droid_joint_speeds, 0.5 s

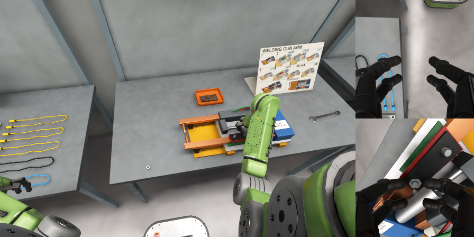R joints 27 2 27 83 131 128 64, 478 -421 105, 11 -13 -99, 74 67 -1, 26, tips 19 -21 131, 18 21 130, -18 20 130, -18 -20 131. L joints 56 -16 66 62 60 -148 4, 304 532 165, 0 0 -100, -100 -1 0, 45, tips 19 31 146, 18 -31 146, -18 -31 147, -18 31 146. Torso joints 820. Base. Head -9 54. Camera 104 -10 825, 57 -9 -81, -15 -99 0

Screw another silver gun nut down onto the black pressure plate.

[0.12, -0.05, 0.20, -0.22, 0.33, 0.07, -2.22, 0.79, 0.000, 0.000, 0.000, 0.000, 0.000, 0.000, 0.000, 0.000, 0.000, 0.000, 0.000, 0.000, 0.00, 0.00, 0.00, 0.00, 0.00, 0.00, 0.00, 0.64, 0.000, 0.000, 0.000, 0.000, 0.000, 0.000, 0.000, 0.000, 0.000, 0.000, 0.000, 0.000, 0.000, 0.000, 0.000, 0.000, 0.00, 0.00]
